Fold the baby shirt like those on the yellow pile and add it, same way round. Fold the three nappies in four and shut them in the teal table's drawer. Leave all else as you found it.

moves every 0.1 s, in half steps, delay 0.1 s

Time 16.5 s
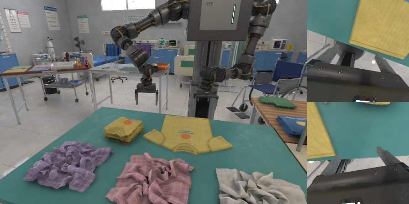C522 R489602496500600500401500511110e449504533 L576606487500600500401500511110e643557526

hold
B500500494
B500500479
B500500460
R498500504 B500500449
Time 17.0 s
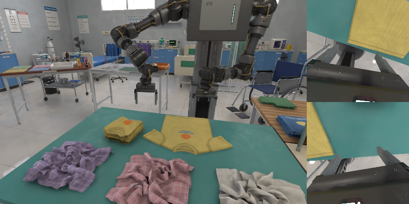C522 R487602499500600500401500514110e448504536 L574606487500600500401500515110e642557525

B500500449
B500500461
B500500480
hold
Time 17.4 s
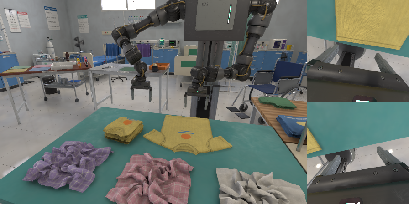C522 R480602515500600500404500527110e446504557 L564606492500600500404500527110e636557520

R503498494
hold
hold
hold
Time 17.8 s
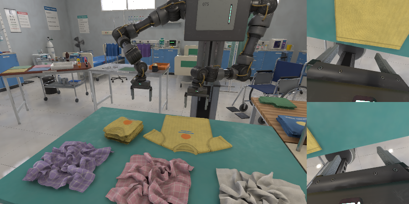C522 R480602514500600500404500527110e446504558 L564606491500600500404500527110e636557520

hold
hold
hold
hold
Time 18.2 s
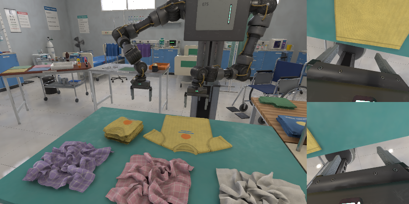C522 R480602515500600500404500527110e446504558 L564606491500600500404500527110e636557520

Le503500489
hold
Le503498480
hold
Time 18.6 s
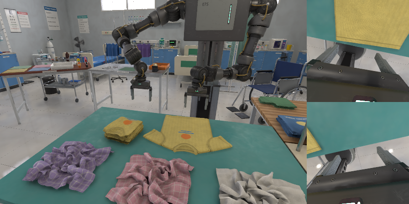C522 R480602515500600500404500527110e446504558 L564606492500600500404500527110e637557518

Le495496477
hold
Le489494477
hold
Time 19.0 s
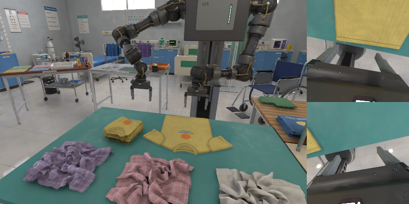C522 R480602515500600500404500527110e446504558 L564606491500600500404500527110e636557515

Le490496484
hold
hold
hold
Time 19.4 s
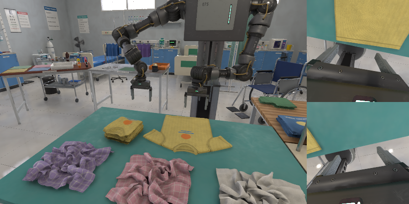C522 R480602515500600500404500527110e446504558 L564606491500600500404500527110e635556513

E501500
E514496
E540490
E569482
E584478
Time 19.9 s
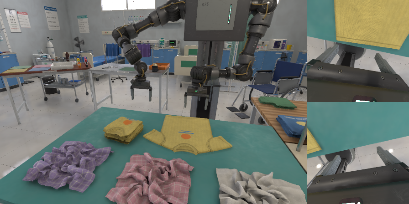C522 R480602515500600500404500527110e446504558 L564606491500600500404500527110e635556513

E577480
hold
hold
hold
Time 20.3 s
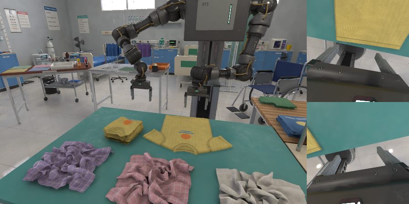C522 R480602515500600500404500527110e446504558 L564606491500600500404500527110e635556513

hold
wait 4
L496498495496502501500
L487494484491508504500
L475486469483518505500
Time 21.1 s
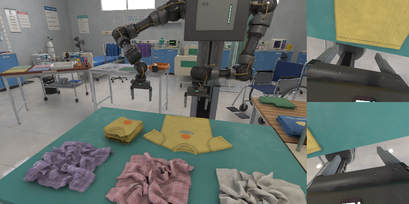C522 R480602515500600500404500527110e446504558 L564606491500600500404500527110e635556513

L460478458475528508500
L445470448468536511500
L429460446460546514500e495486455
L415452448455554518500e495484444
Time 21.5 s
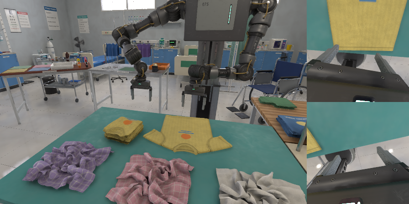C522 R480602515500600500404500527110e446504558 L557603484494599486409501542110e633554507

L404444458454564520500e497480437
L397442474454572520500e492474430
L397442495456582519500e491466424
L406452522459588516500e491462422
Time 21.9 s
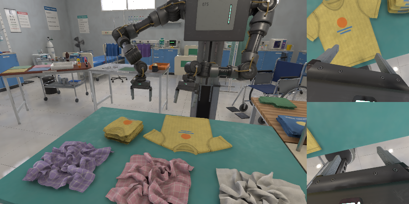C522 R480602515500600500404500527110e446504558 L540593476474589464431509572110e632551495

L425468545466592511500e493458421
L451488562471594503500e493454421
L485510570476596494500e494448420
L522530571483594483500e494444425
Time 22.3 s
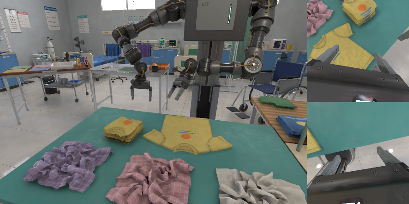C522 R480602515500600500404500527110e446504558 L525587482446578467480526594110e630542481

L561548562489588472500e495442427
L594558542492580462500e495440433
L622562521495572455500e497440437
L641556498495562448500e497440443
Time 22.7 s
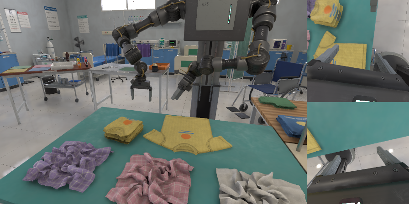C522 R480602515500600500404500527110e446504558 L533594494446584490537534586110e629532467

L649546480496550446500e495444450
L645532464495540448500e494446457
L635520455495530450500e494452464
L618510456496522457500e495458470
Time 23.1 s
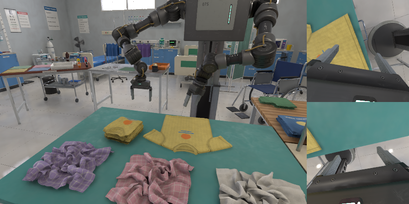C522 R480602515500600500404500527110e446504558 L559603492474596502573519566110e629522457

L596502460495516465500
L567498469497512475500
L538498483498506484500
L517500493
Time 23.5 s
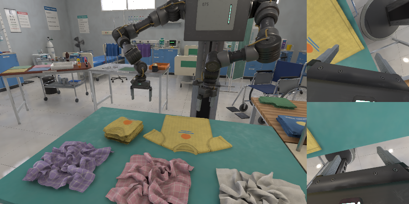C522 R480602515500600500404500527110e446504558 L578604484496600500583503556110e629515452

hold
hold
hold
R506500498500494500500 L500500500500500500497e495492498
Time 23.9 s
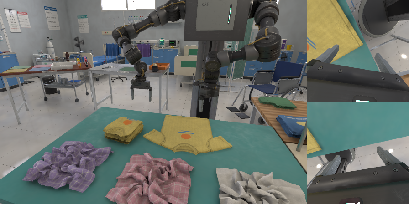C522 R480602515500600500404500527110e446504558 L580604483500600500583500555110e628515452

R511500496500486500496 L500500500500500500494e491486495
R514500492500480500500 Le491484493
R516500492500476500493 L500500500500500500495
R518500491500474500500
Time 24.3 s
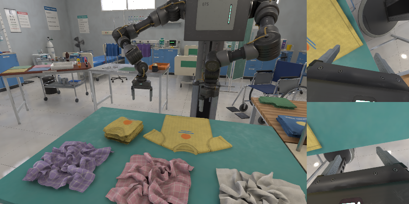C522 R481602514500600500402500520106e446505557 L580604483500600500583500555104e627513452

R520500492500472500496 L498500501500500500495e497494497
R522502491500472500500 Le497494499
R522502489500470500497 L500500500500500500494
R523502489500468500500 L500500500
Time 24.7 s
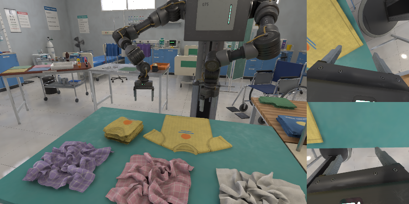C522 R485602512500600500400500503099e447507554 L580604483500600500583500555094e626512451

R523502489500466500496 L500502500500500500494
R527502487500464500500
R527502487500462500496 L500502500500500500494
R527502487500460500500
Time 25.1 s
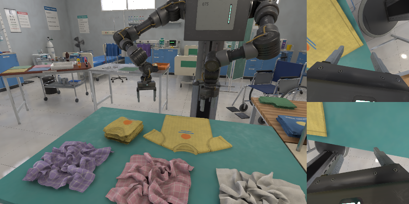C522 R489603510501600500402501481092e449509550 L580604483500600500583500555082e626512452

R527502487500460500496 L499500498500500500494
R528504485500460500500 L499500498
R529504486500460500495 L499502498500500500494
R529504486500458500500 L500502500
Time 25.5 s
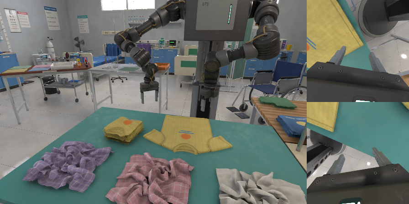C522 R494603507501600500410500457084e452512546 L579604483500600500583500555070e626512452

R529504486500458500496 L500502500500500500494
R530504484500456500500 L498502501
R529504486500456500496 L498502501500500500495
R529504486500456500500
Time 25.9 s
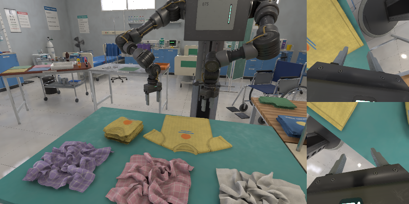C522 R500604505501600500425501434075e454514541 L579605483500600500583500555058e626512452

R531504486500458500495 L500502500500500500496
R531504486500458500500
R529504486498458501496e516502464 L500502500500500500496
R527504487498456501500e513498463 L500502500
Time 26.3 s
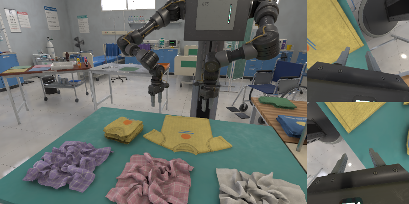C522 R505605502501600500446501416066e458517536 L579605483500600500583500555049e626512452

R528504485500458500497
R526506485500458500500 L499502498
R525506488500462500500 L499502498
R517504493500474500500 L500502500
